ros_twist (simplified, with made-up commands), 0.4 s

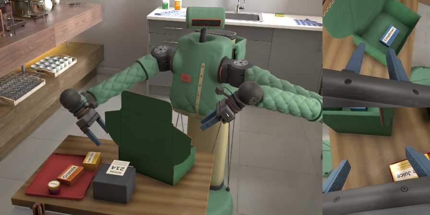R 865 -74 106, -21 62 -76, 95 31 -1, 103. L 769 344 240, 31 -68 -66, -91 -41 -1, 40. Base. Camera 1975 842 884, -79 -45 -41, -51 86 3

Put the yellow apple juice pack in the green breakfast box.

right_twist: {linear: {x: 0.159, y: -0.020, z: -0.028}, angular: {x: -0.01, y: -0.01, z: 0.25}}
right_gripper: {position: 0.103}
left_twist: {linear: {x: 0.001, y: 0.001, z: -0.001}, angular: {x: 0.00, y: 0.00, z: 0.00}}
left_gripper: {position: 0.040}
cmd_vel: {linear: {x: 0.000, y: 0.000}, angular: {z: -0.002}}
